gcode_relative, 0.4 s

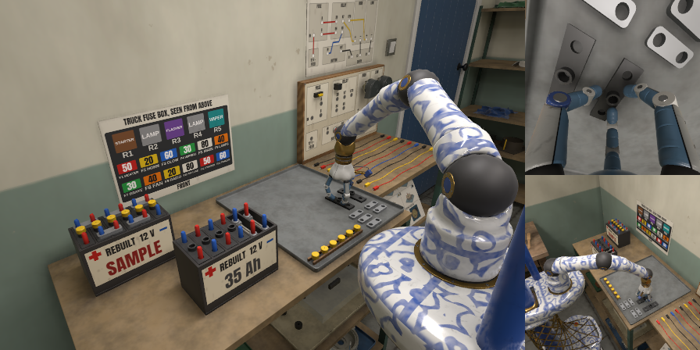R 555 -266 26, 1 1 -100, -1 100 1, 37, tips 0 -26 146, 23 13 146, -23 13 146. Base. Camera -104 615 666, 71 -55 -45, -63 -77 -4

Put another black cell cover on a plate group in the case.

G91 G1 X0.0 Y0.0 Z0.0 A0.0 B0.0 C0.0 S16.8
M100 (thumb) 0.0 10.5 0.7
M100 (index) 0.3 0.5 0.2
M100 (middle) 13.4 -7.8 -0.1
